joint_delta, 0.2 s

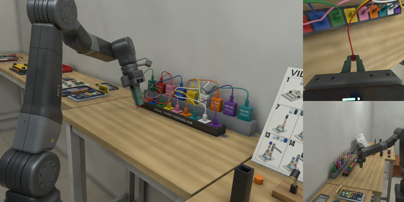R joints -29 26 80 -21 84 43, 519 94 68, 4 -39 -92, -18 -91 38, 15. Torso joints 226. Base. Camera -130 -672 385, 65 70 -29, 74 -67 4

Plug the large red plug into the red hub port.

R455478572377408611485 B500500500
